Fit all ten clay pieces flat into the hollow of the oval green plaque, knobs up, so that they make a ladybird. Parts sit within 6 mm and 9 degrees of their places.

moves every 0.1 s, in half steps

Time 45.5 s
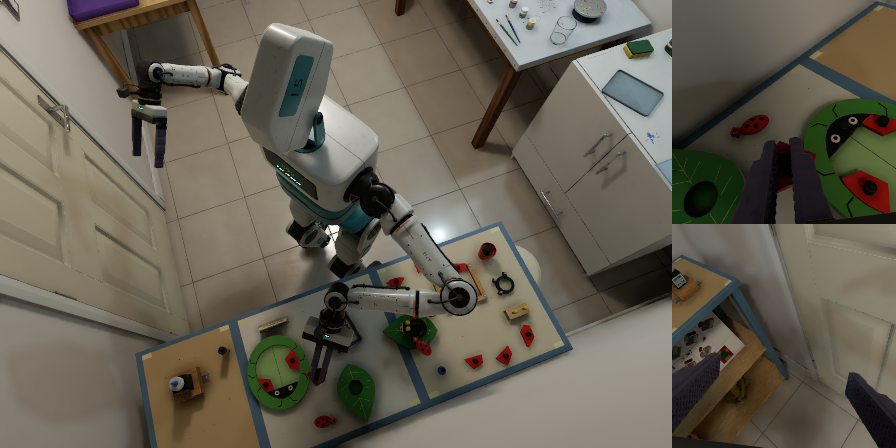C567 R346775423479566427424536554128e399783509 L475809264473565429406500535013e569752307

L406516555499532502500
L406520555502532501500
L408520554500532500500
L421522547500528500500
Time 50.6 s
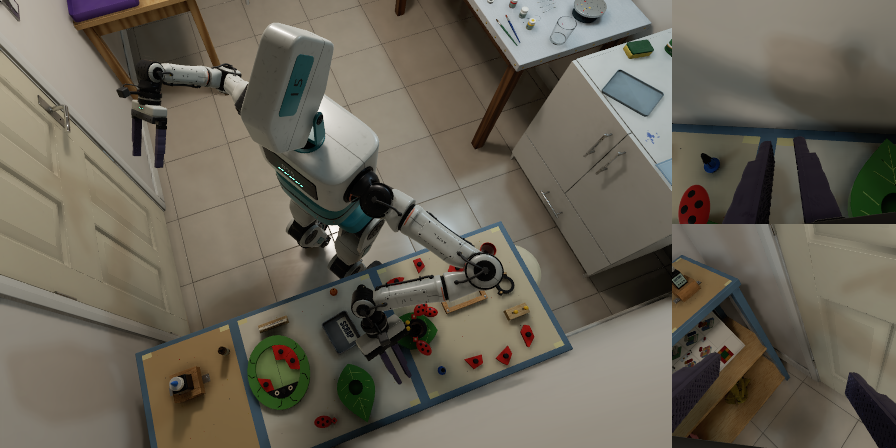C567 R346775423479565427424536554128e400783509 L542803262544564437418500443021e584741321

L599500500500464500500e521488530
L598500502498464499500e521490530
L597502506498464499500e519488529
L598506513501464498500e518488528
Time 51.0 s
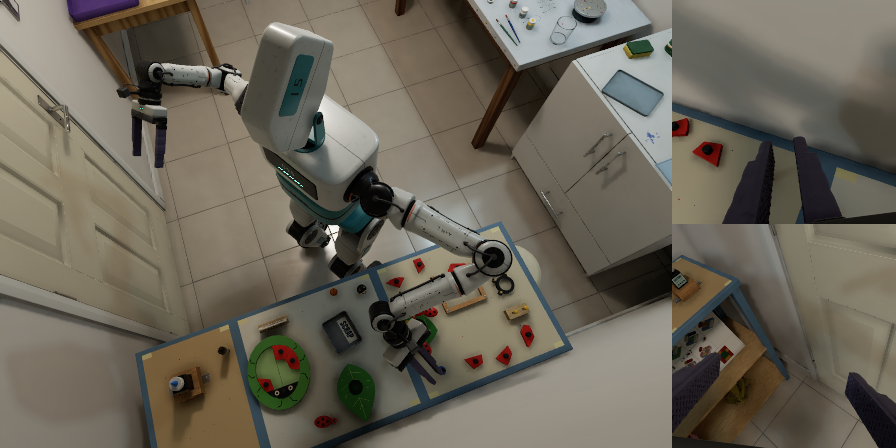C567 R346775423479566427424536554128e399784509 L564804263559564451437500423021e589738328

L596508517501464498500
L594512525500464500500
L592516535500464500500
L586518543498464499500
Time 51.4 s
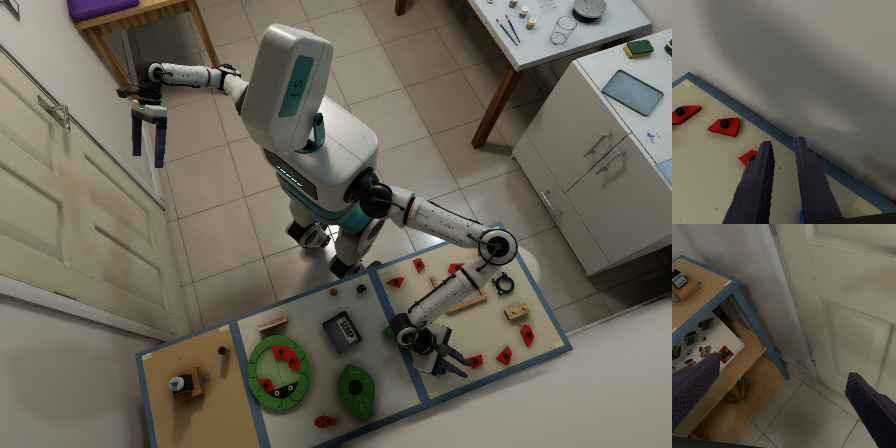C567 R346775423479565427424536554128e399784509 L585806269571564470461500408021e592735334

L581522549500464500500
L570522549501468498500e509500518
L553520543501476498500
L531514528500484500500
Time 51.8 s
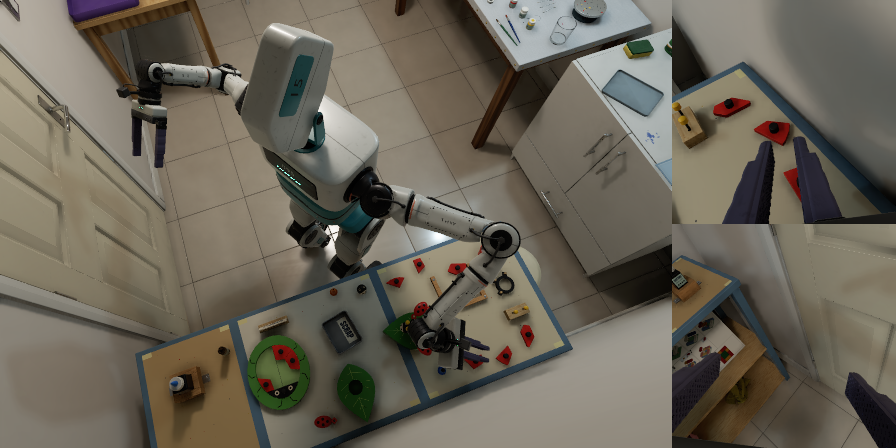C567 R346775423479565427424536554128e399783509 L601811279576563487483500401021e594734338

L512506512
hold
hold
L529504496500500500513
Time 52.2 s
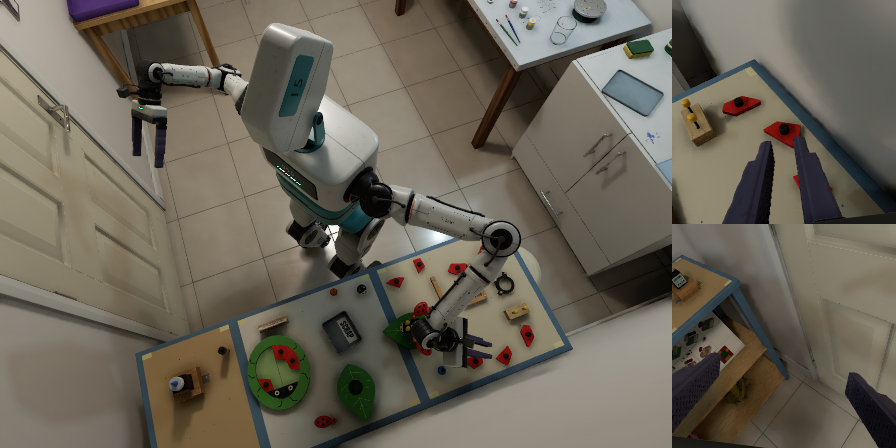C567 R346775423479565427424536554128e399783509 L602812281577563490487500401021e594734338

L560512491
L578526490
L579538491
L558546494
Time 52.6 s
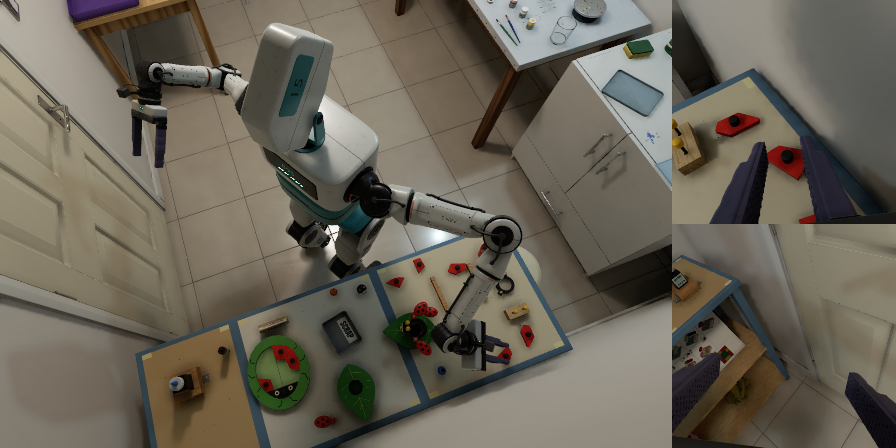C567 R346775423479565427424536554128e399783509 L618818279577563490487500401034e594732340

L530546497
L510538498
L503528499
L500514500
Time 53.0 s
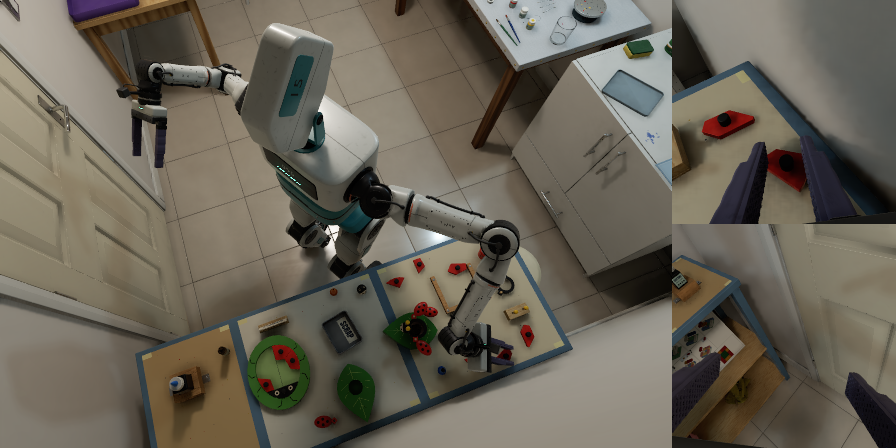C567 R346775423479565427424536554128e399783509 L622826278577563490487500401034e593734337

hold
hold
L498500499500500500466
hold
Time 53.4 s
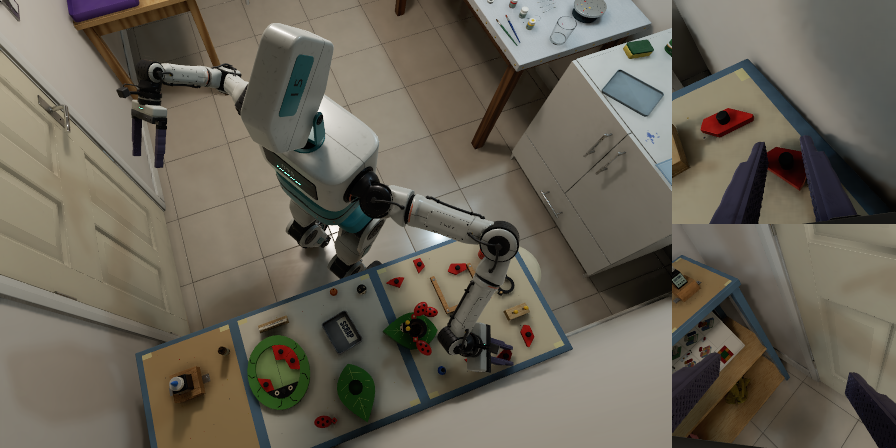C567 R346775423479565427424536554128e399783509 L622827278577563490487500401034e593734336

L500500500
hold
hold
hold
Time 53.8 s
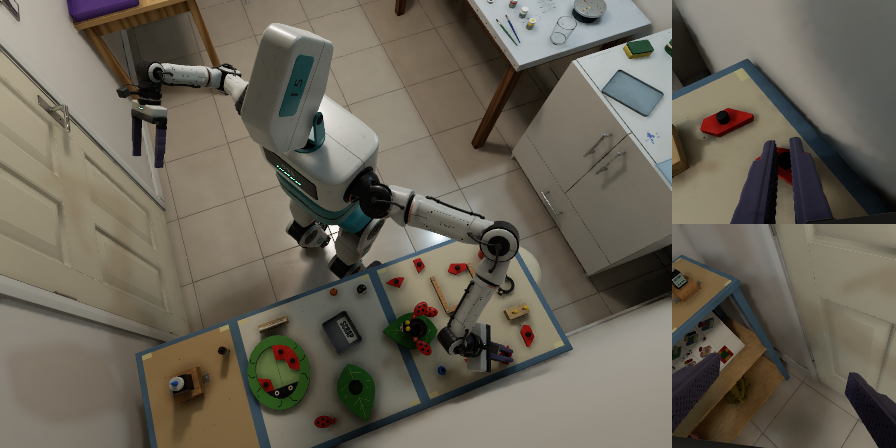C567 R346775423479566427424536554128e399783509 L622827278577563490487500401013e593734336

L500496500e505502509
L498482499500502500500
L495464497500506500500
L477450492500514500500
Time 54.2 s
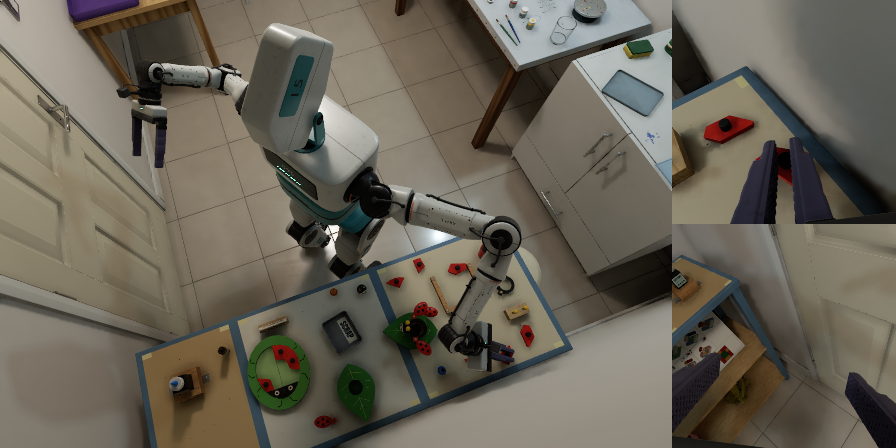C567 R346775423479566427424536554128e399783509 L621821278576563487483500401013e594733340

L454444485500522500500
L430450476500526500500
L413460470500530500500e502500505
L403470467500532500500e499510493
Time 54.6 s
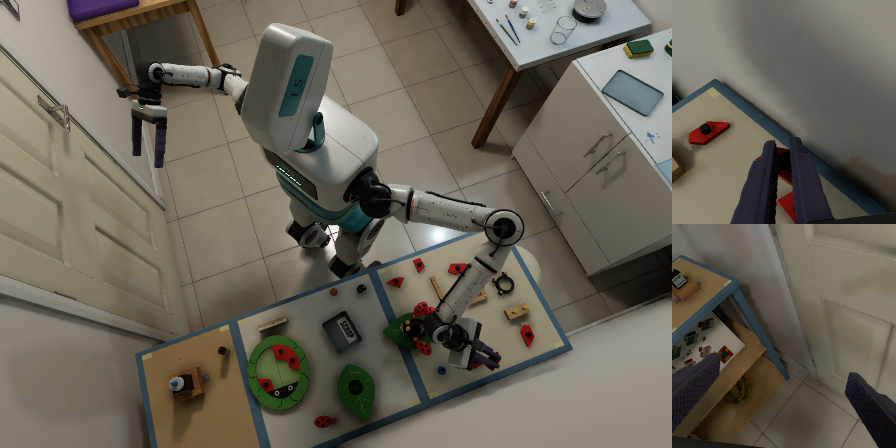C567 R346775423479566427424536554128e399783509 L604811272571564471462500407013e595730344

L399478466500532500500
L396484467500530500500
L396486468500530500500
L396488473500532500500
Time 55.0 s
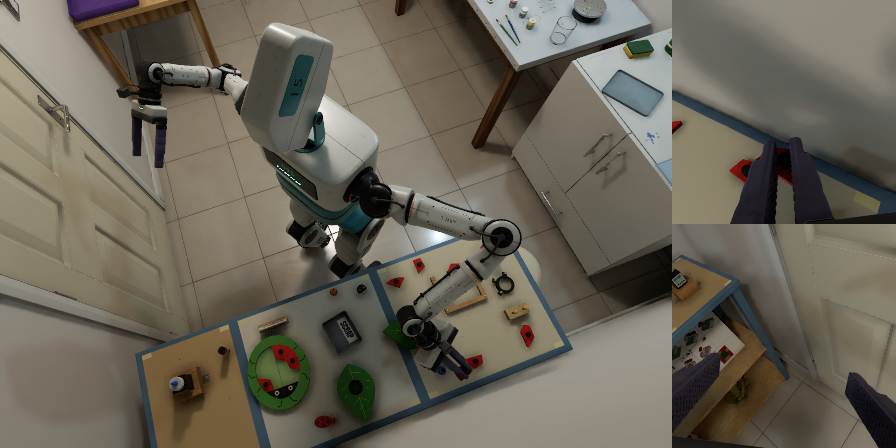C567 R346775423479566427424536554128e400783509 L581807265563563455441500419013e593732338

L394490476500532500500
L395490479500532500500e484524464
L393494483500532500500e484528464
L391496486499532502500
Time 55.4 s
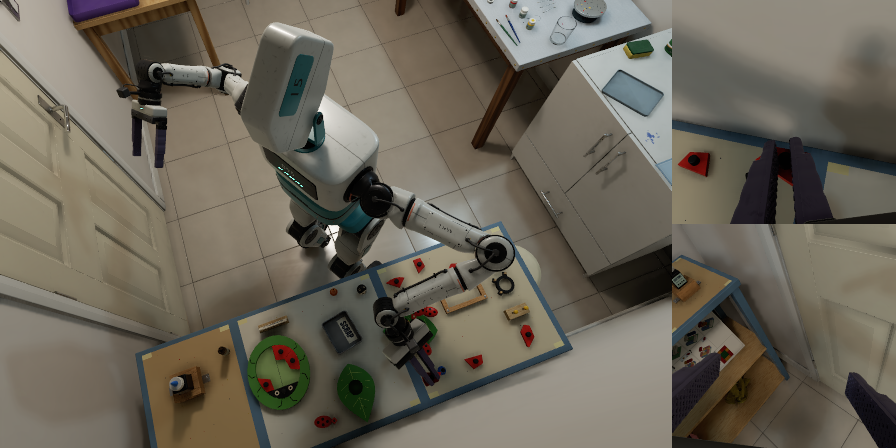C567 R346775423479566427424536554128e400783509 L557805261550563441423500436013e590737330

L391496493499532502500
L389498496500532500500
L389500496500532500500
L391500497500532500500
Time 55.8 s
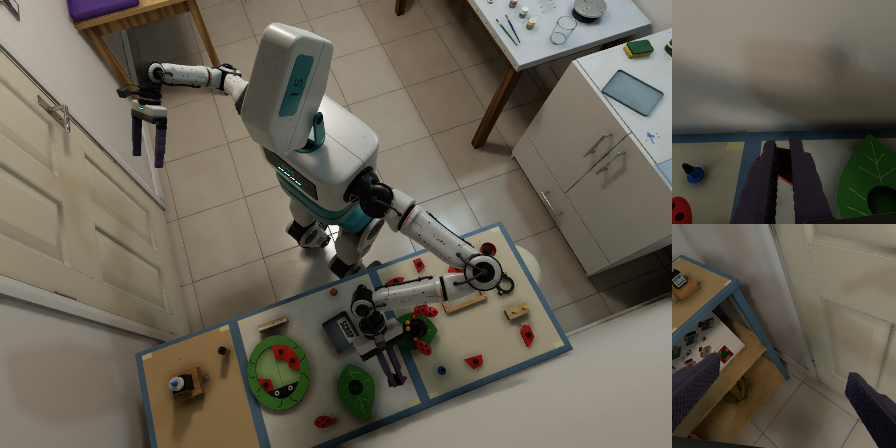C567 R346775423479566427424536554128e400783509 L532804259533563430410500457013e583742319

L390500499500532500500
L390502503499532502500
L389502505499534502500
L390504508500534500500
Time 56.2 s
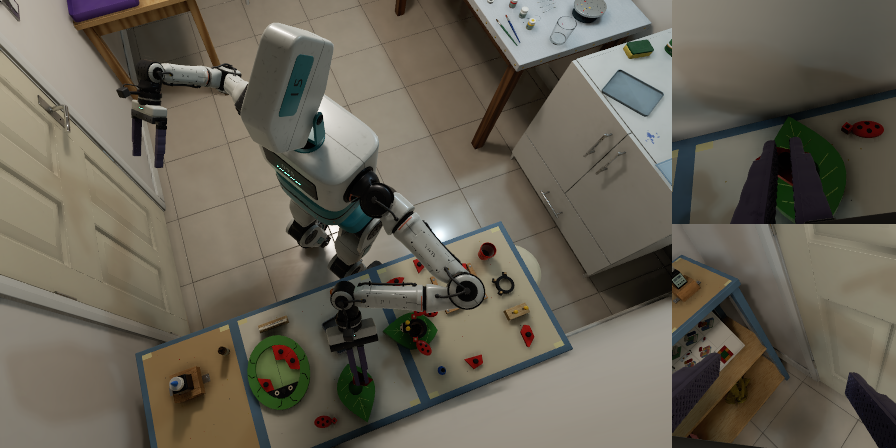C567 R346775423479566427424536554128e399783509 L507805260515563424402500481013e573749310

L390506512500532500500
L389508514500532500500
L391510519501532503500
L393512525501534503500e445518476
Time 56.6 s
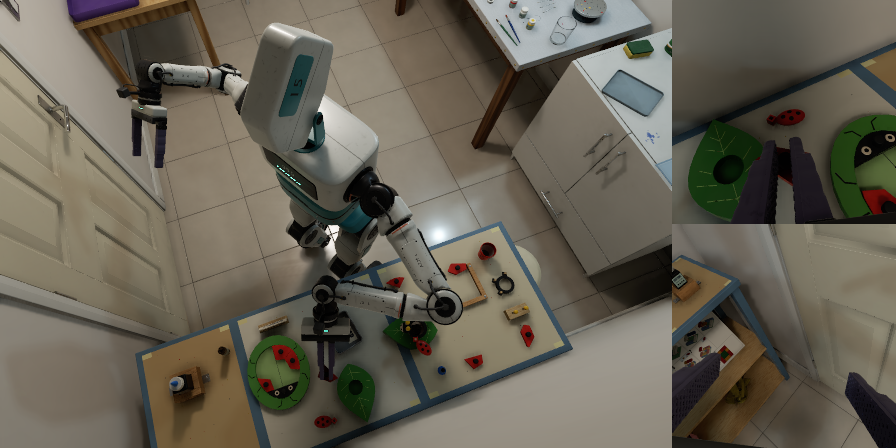C567 R346775423479566427424536554128e399783509 L483807264496564423400500505013e561757303

L394514527500534500500
L393514529500532500500
L396516533500532500500
L397520535499534502500
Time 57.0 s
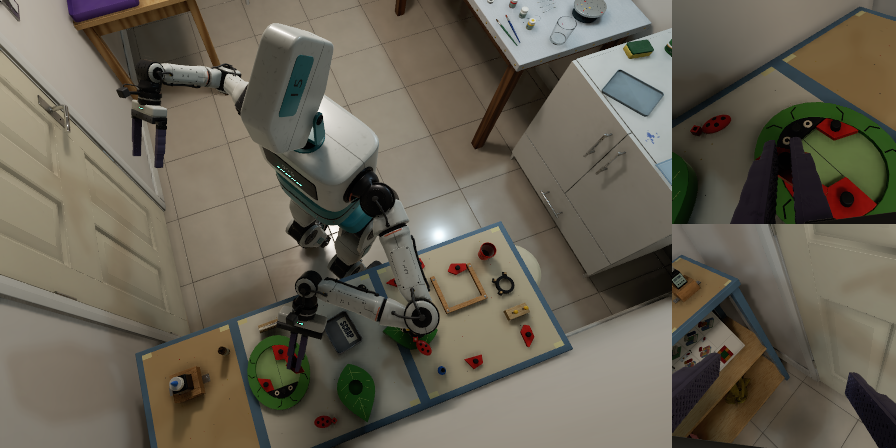C567 R346775423479566427424536554128e399783509 L459810271477563426405501530013e547761298

L400522534501532503500
L413524530502528501500
L429526524500524500500
L455528516499518502500
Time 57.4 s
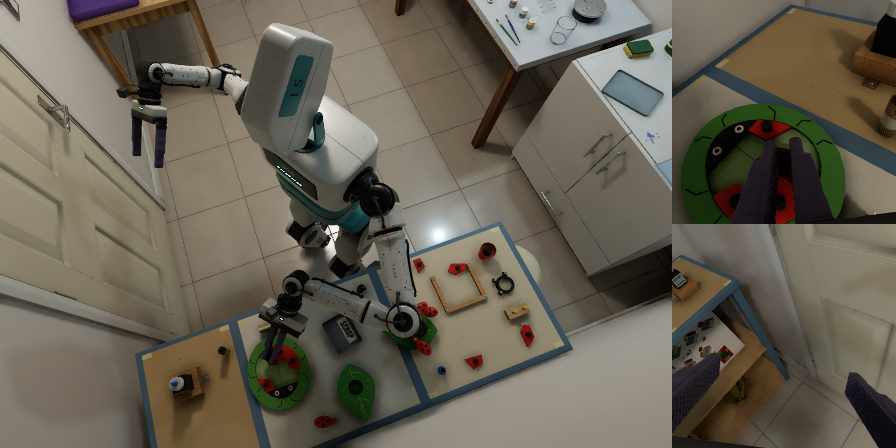C567 R346775423479566427424536554128e399783509 L441816277463563432413500549013e537766296

L478526509499510502500
L492516503
hold
hold
L502500501
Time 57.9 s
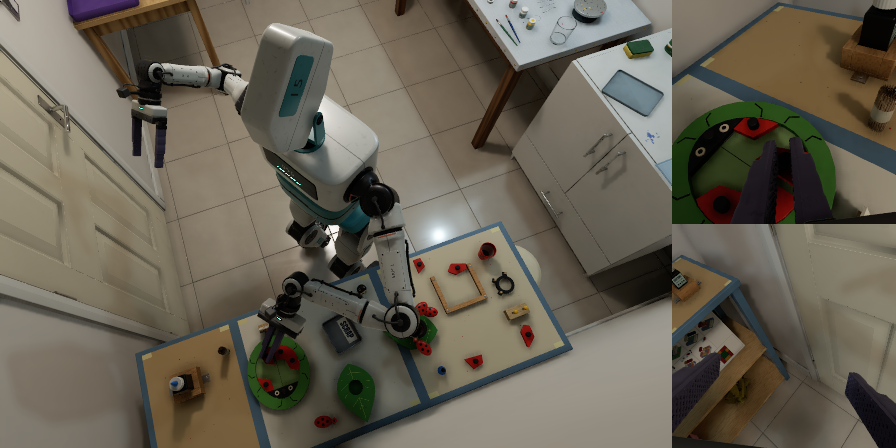C567 R346775423479566427424536554128e399783509 L439819277460563433414500551013e536768297

L500502500
L502510501
L502520501
L503520499
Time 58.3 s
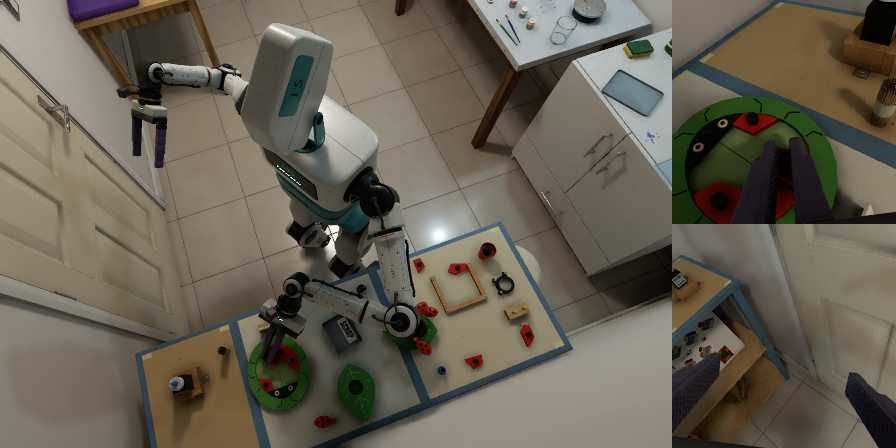C567 R346775423479565427424536554128e399783509 L439822277460563433414500551013e536769297

L500518500
L501512503
L502504505
L502502505
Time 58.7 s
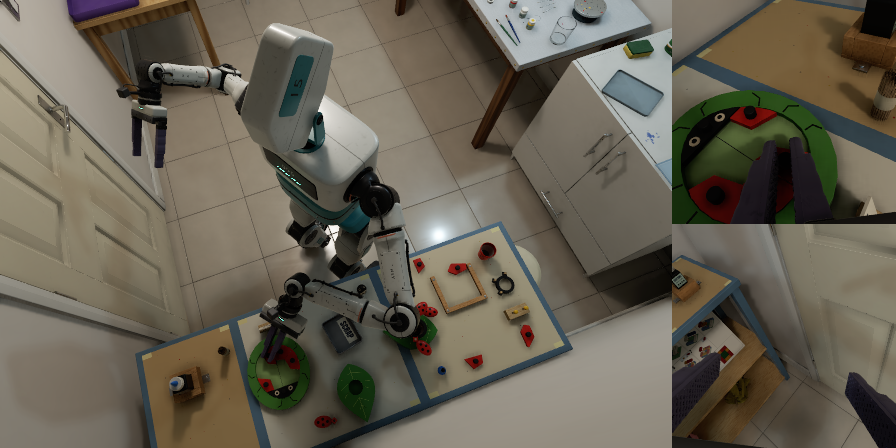C567 R346775423479565427424536554128e399783509 L439824278460563433414500551013e536770297

L502504501
L500504500
hold
hold
L500500500503502499510
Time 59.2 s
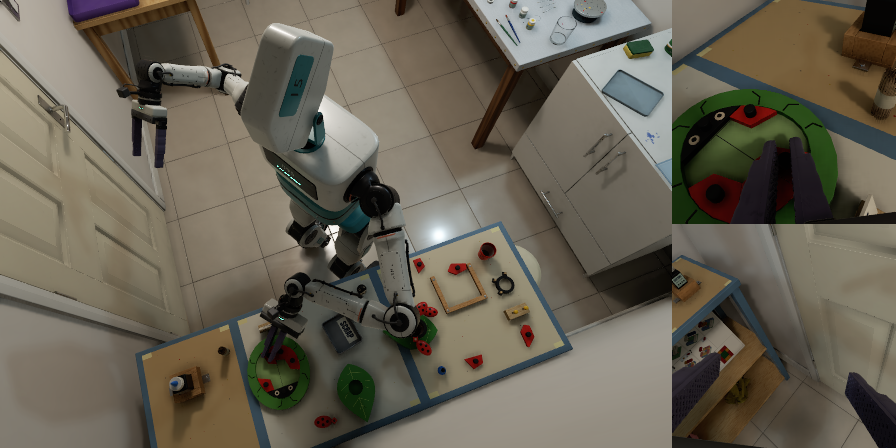C567 R346775423479565427424536554128e399783509 L440824278460563433414500551013e536770298

L500500500503502499508
L500500500500500500500
hold
hold
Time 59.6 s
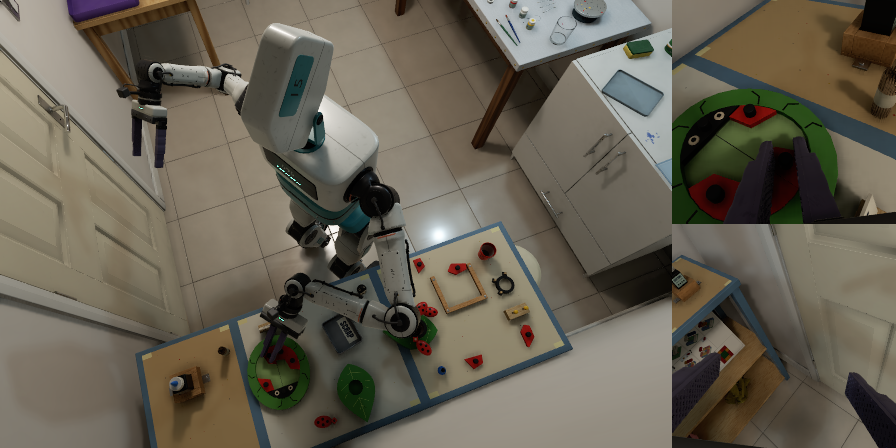C567 R346775423479566427424536554128e399783509 L440824278460563434414500551021e536770298

hold
L500492500
L500476500
L513460495500494500500
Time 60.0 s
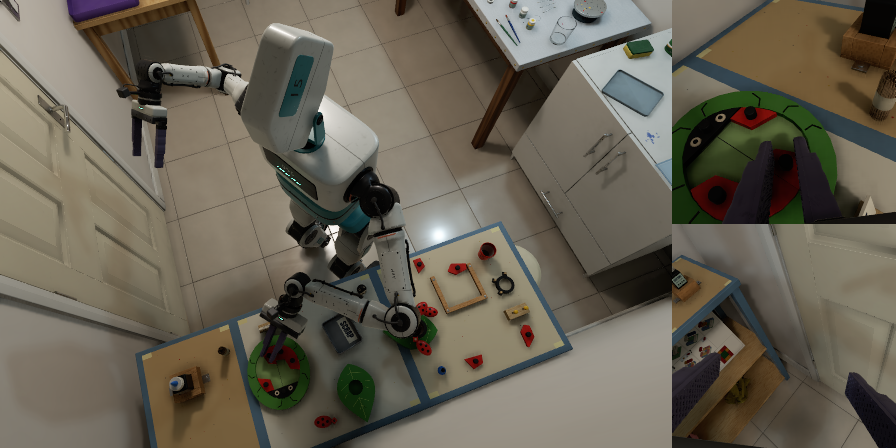C567 R346775423479566427424536554128e399783509 L440822278460563434414500551021e537769297

L536454488500482500500
L563458483503474499500e517474497
L584464478503468499500
L599470474503464499500
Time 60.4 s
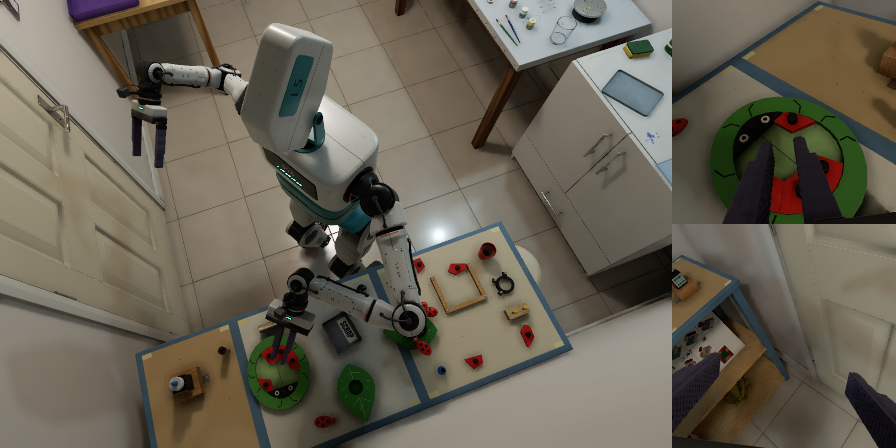C567 R346775423479565427424536554128e399783509 L453812275473564429406500535021e541764297

L601476473503464499500
L602480475504464497500
L603482478504464497500
L603482478503464499500
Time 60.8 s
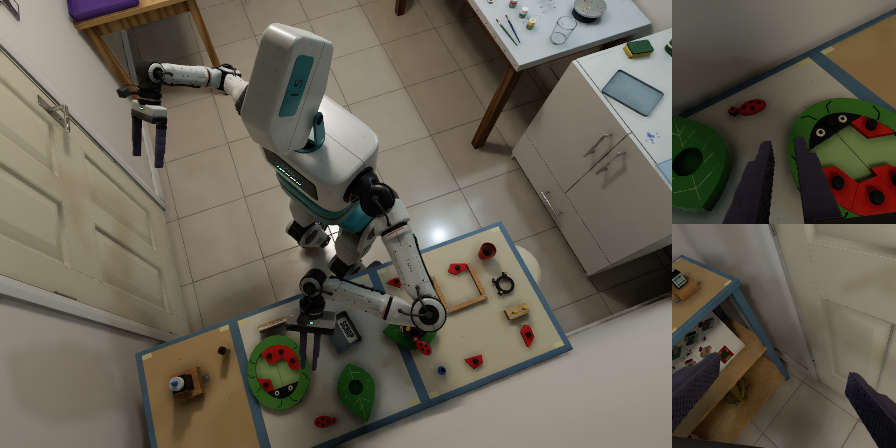C567 R346775423479565427424536554128e399783509 L473808270491566426401500512021e552759299

L604486481503464499500
L605488483503464499500
L605488488503464499500
L605492492503464499500
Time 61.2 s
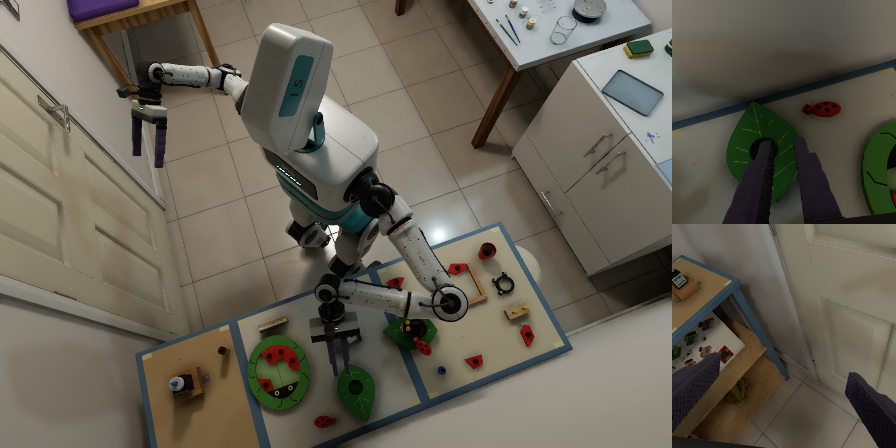C567 R346775423479565427424536554128e399783509 L499804266514568428402499481021e565754304

L605494497503464499500
L608496500503464499500
L607496502502464501500
L606498506504464502500
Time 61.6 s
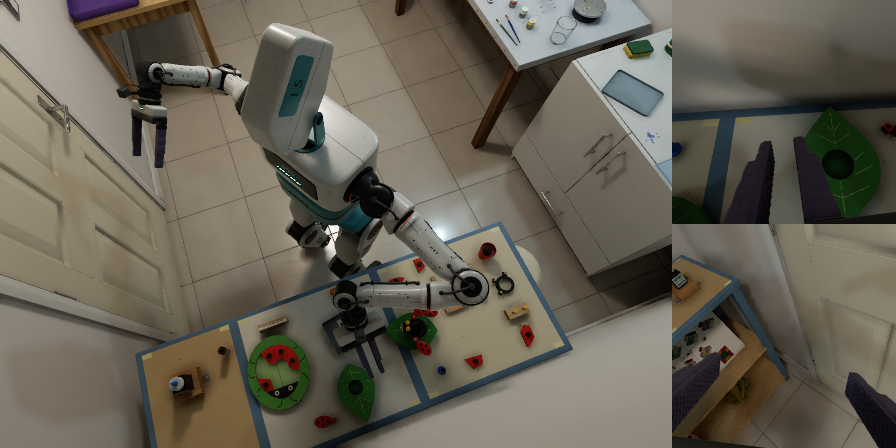C567 R346775423479565427424536554128e399784509 L523803266532570436411500455021e576747313

L607500508504464502500
L607500508502464501500
L607500508502466501500
L605502512502466501500e534476549
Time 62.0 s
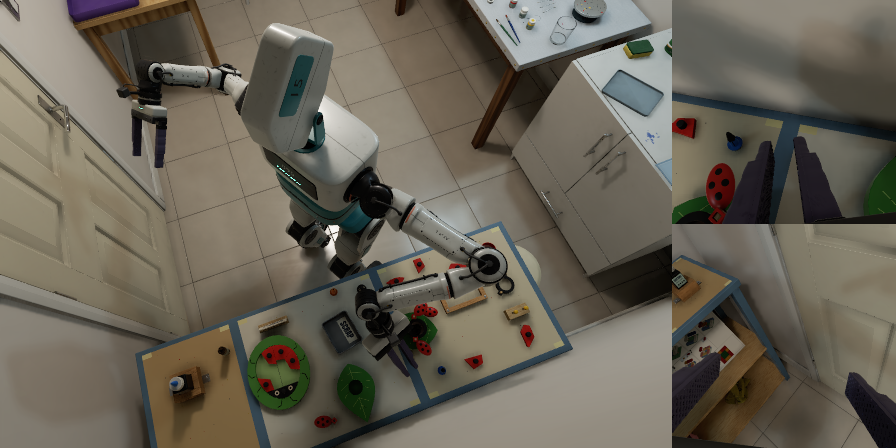C567 R346775423479565427424536554128e399784509 L547803268547571448426500432021e586739324

L606504515502464501500
L604504518504464502500
L604506523504466502500
L602508524502466501500
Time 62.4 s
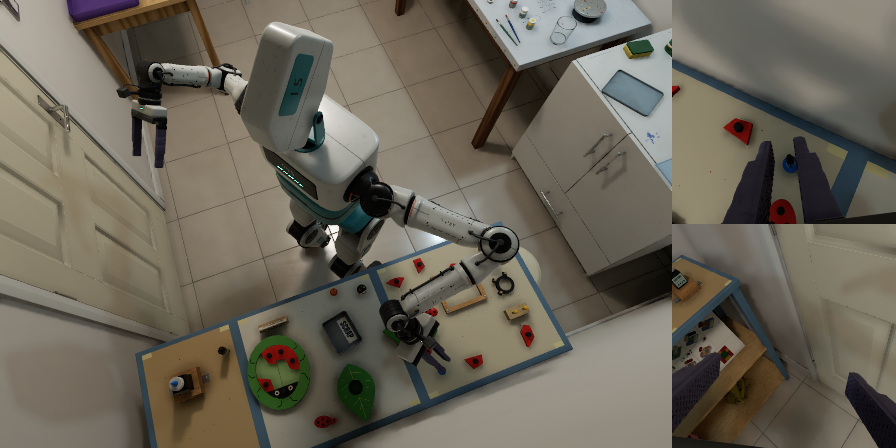C567 R346775423479565427424536554128e400783509 L571805272558573464447500415021e592734335

L602510528501464503500
L600512532501464503500e516488545
L598512535501466503500e514492544
L597512537501466503500
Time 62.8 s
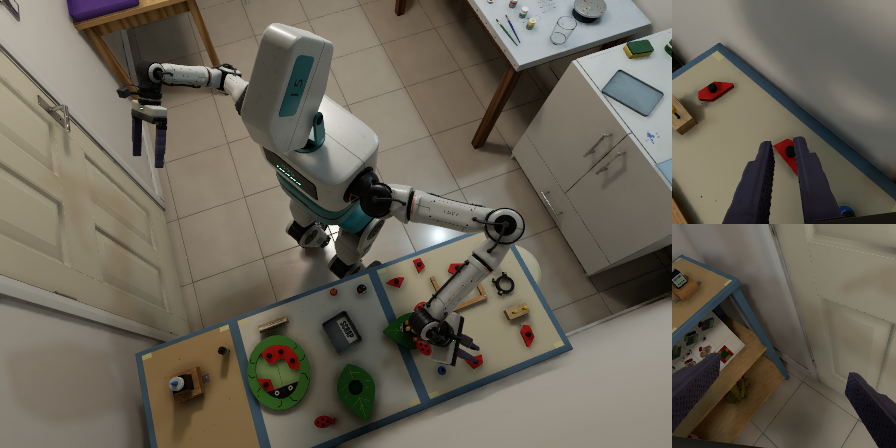C567 R346776423479566427424536554128e399784509 L591807278563575480469500405021e596730345

L597514539499464502500
L597516539499464502500
L594514540501466503500e505498522
L585512536501470503500e505502518
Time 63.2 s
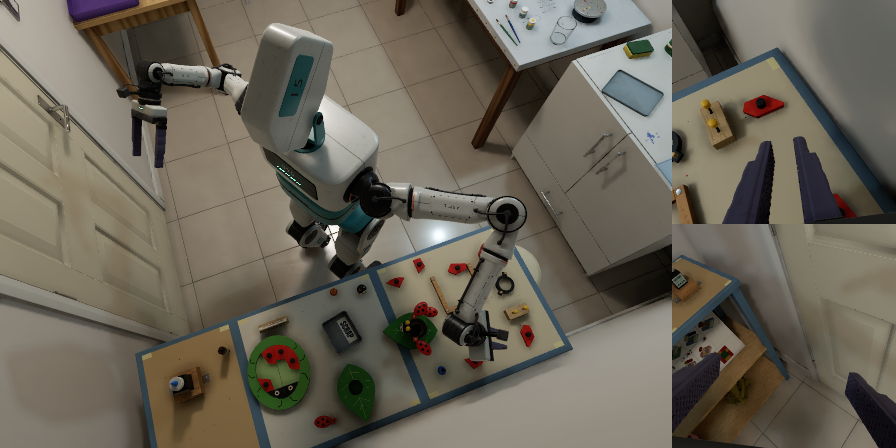C567 R346775423479565427424536554128e399783509 L615811288565576500500500400021e597728352

L567510527499476502500e504504511
L542506518500484500500e502504505
L516502508
hold
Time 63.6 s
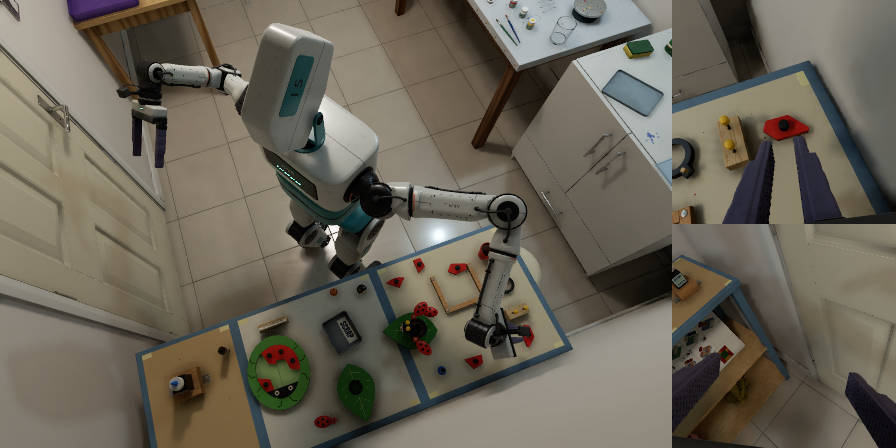C567 R346775423479566427424536554128e399784509 L625812292563577508513500401021e598729353

hold
hold
L526508501500500500519
L553516505
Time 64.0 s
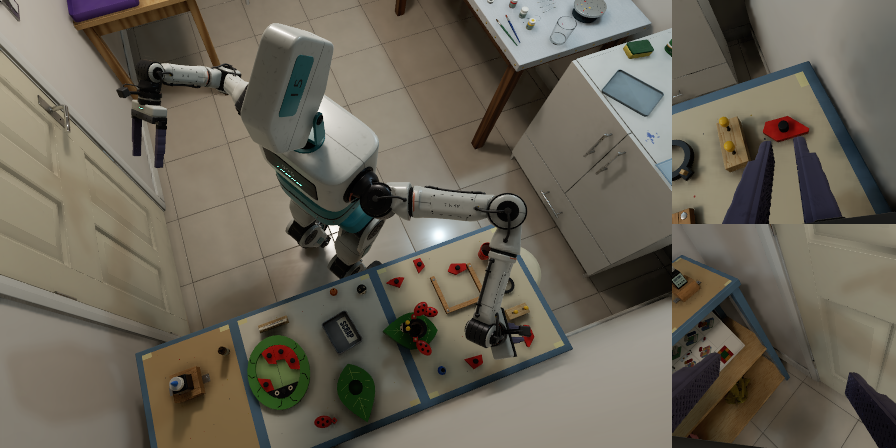C567 R346775423479566427424536554128e399783509 L627813292564577508512500401021e598729354

L569528508
L567540507
L547546504
L522544501
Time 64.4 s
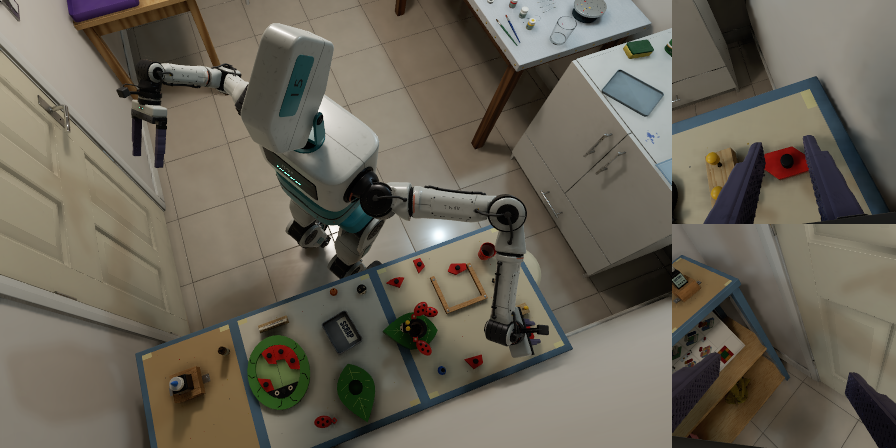C567 R346775423479565427424536554128e399784509 L641821294563577508513500401040e598730353

L506534501e501516489
L502524501e502514496
L500512500
hold
